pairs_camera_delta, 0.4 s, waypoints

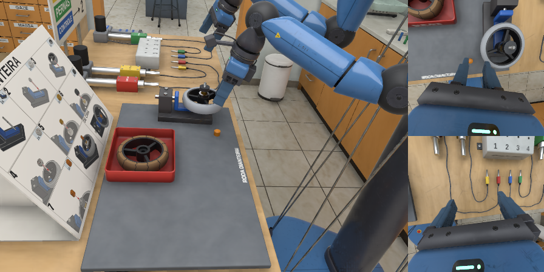R 8 -340 1100, -50 58 64, -16 -79 59, 94. L 44 -105 840, -39 70 60, 18 -58 79, 34. Camera 532, 10 -81 -59

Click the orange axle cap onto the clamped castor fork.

R: position x=-1 y=+0 z=+1 | L: position x=-5 y=+70 z=+36 rotation rx=+0.7 ry=-3.7 rz=+10.6
